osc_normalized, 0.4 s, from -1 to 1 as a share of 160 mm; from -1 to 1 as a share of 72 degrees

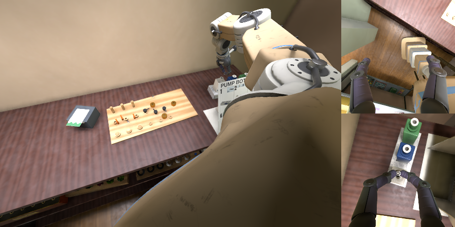R 273 -789 979, -16 -44 -88, -94 34 0, 6, tips 0 -11 145, 0 11 146. L 355 311 1280, 0 0 -100, 0 -100 0, 126, tips 0 75 146, 0 -74 147. Base. Head -48 53. Camera 65 -57 1472, 40 -44 -80, -74 -67 0

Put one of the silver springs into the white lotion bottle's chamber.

[0.008, 0.029, -0.039, 0.000, 0.000, 0.000, 1.00, 0.000, 0.000, 0.000, 0.000, 0.000, 0.000, 0.000, 0.000, 0.000, 0.000, 0.000, 0.000, -1.00, 0.000, 0.000, 0.000, 0.000, 0.000, 0.000, 0.000, 0.000, 0.000, 0.000, 0.000]
